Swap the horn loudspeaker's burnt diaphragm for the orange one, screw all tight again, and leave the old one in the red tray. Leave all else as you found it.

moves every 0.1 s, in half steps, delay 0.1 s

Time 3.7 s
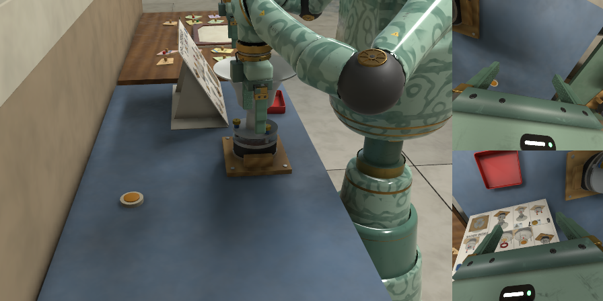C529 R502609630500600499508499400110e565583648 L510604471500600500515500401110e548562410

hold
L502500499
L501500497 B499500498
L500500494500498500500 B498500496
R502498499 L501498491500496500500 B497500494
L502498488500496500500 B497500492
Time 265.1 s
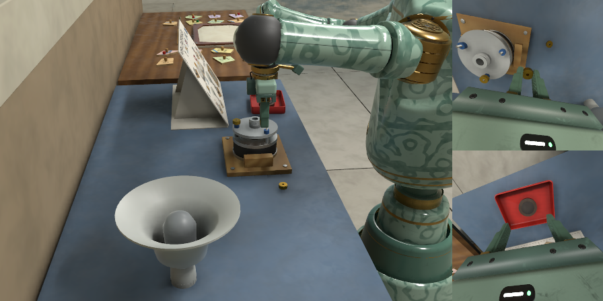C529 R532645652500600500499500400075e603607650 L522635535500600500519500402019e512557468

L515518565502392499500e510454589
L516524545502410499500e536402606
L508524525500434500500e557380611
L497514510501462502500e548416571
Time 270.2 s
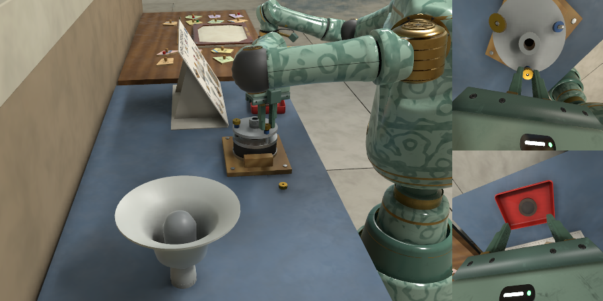C529 R532645652500600500499500400075e603607650 L524646547500600500598500517019e511580476

L499500498500616500500
L499500498500590500500
L499498498500562500500
L499498498500548500500
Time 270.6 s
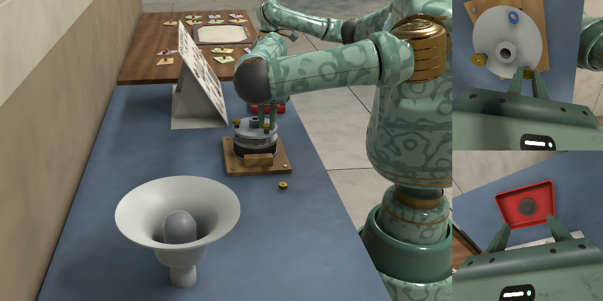C529 R532645652500600500499500400075e603607650 L524646547500600500588500453019e512585475

L499498498500546500500
L501498497500544500500e511548496
L500500496500532500500e519574494
L499500496500516500500
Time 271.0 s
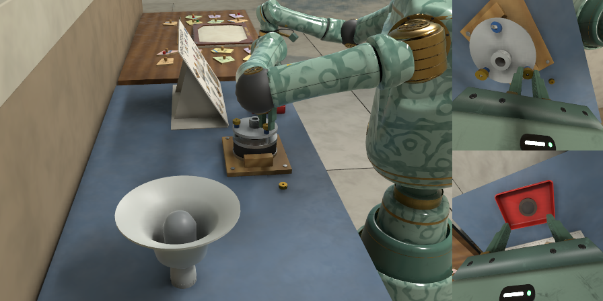C529 R532646652500600500499500400075e603607650 L525645547500600500571500429020e514594475

hold
hold
L499500496500498500519
hold
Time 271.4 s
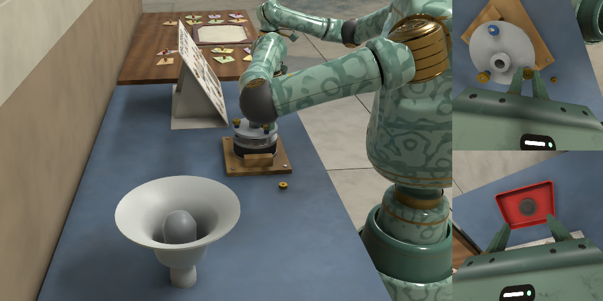C529 R532645652500600500499500400075e603607650 L524645547500600500569500427021e514595475

hold
hold
L503498501
L503498501500468500500
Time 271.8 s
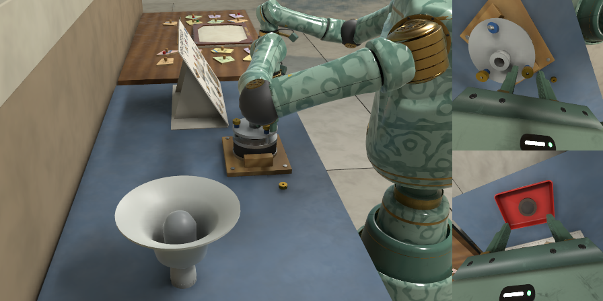C529 R532645652500600500499500400075e603607650 L524646547500600500569500428038e514595475

L502498499500420500500
L499500498500388500500e495480498
L500498500500378500500
L500498500500376500500
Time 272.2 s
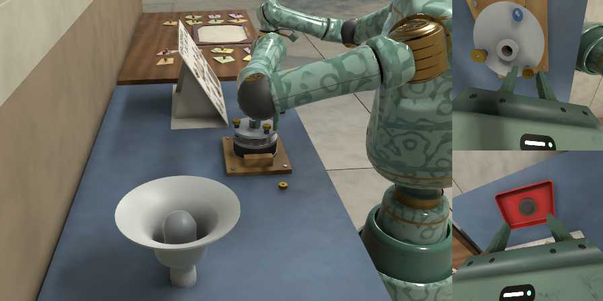C529 R532645652500600500499500400075e603607650 L524646547500600500599500489038e513591475

L502498499500374500500
L502500499500374500500
L502500499500376500500
L500498500500376500500
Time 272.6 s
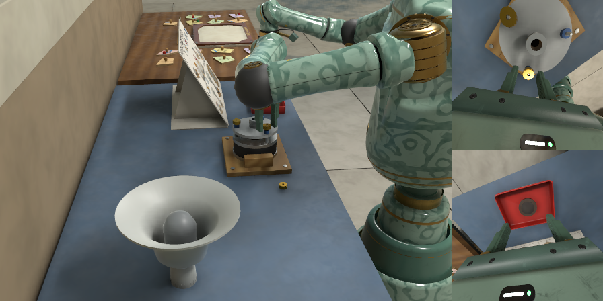C529 R532645652500600500499500400075e603607650 L524646547500600500570500571038e512585475

L500498500500376500500
L500498500500376500500
L502498499499376498500
L502498499499376498500e498478505
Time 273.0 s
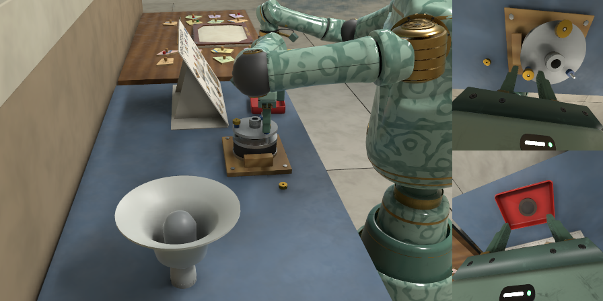C529 R532645652500600500499500400075e603607650 L524646547500600500488500599038e511579476

L502500499500376500500
L500500500500376500500
L500498500499376498500
L500498500499376498500
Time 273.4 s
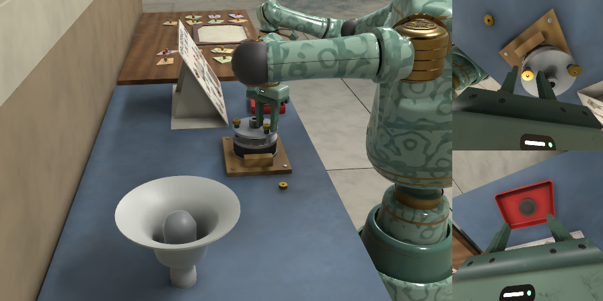C529 R532645652500600500499500400075e603607650 L524646547500600500415500553038e510574477

L501498497500376500500
L501498497500376500500
L502498499499376498500
L500500500499376498500
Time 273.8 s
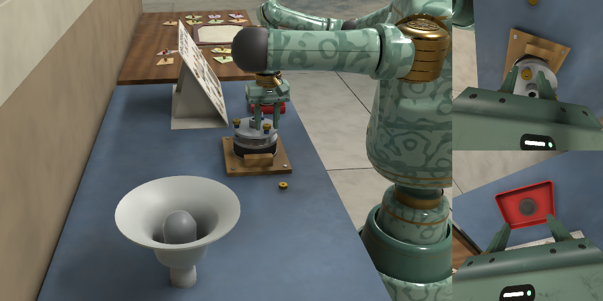C529 R532645652500600500499500400075e603607650 L524646546500600500406500466038e510567478

L500500500500376500500
L500498500500376500500
L502498499499376498500
L502498499499376498500
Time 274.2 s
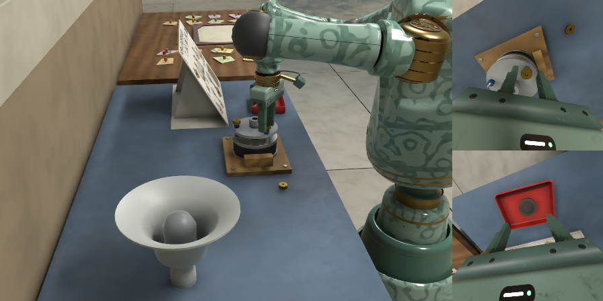C529 R532645652500600500499500400075e603607650 L524646546500600500468500405038e511561481

L502500499500376500500
L500500500500376500500
L500498500500376500462e506472510
L500498500500406500500
